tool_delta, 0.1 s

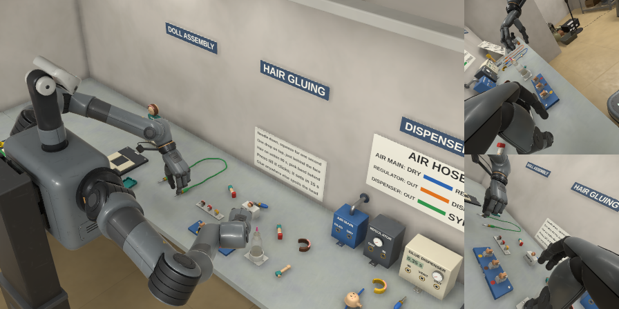R 1 1172 1252, -1 93 36, 21 -34 91, 64, tips 17 7 124, 27 87 125, 6 87 125, -13 40 66. L -209 1226 1536, -2 100 -1, -69 0 72, 10, tips 17 -27 124, 25 -65 125, 6 -44 75, -13 -40 66. Camera 1334, 0 58 82, 100 1 0

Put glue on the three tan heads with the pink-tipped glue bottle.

R486491502491518522496t500503500i500497500m500497500r500501500 L480497518500499477501t500500500i500500500m500500500r500500500
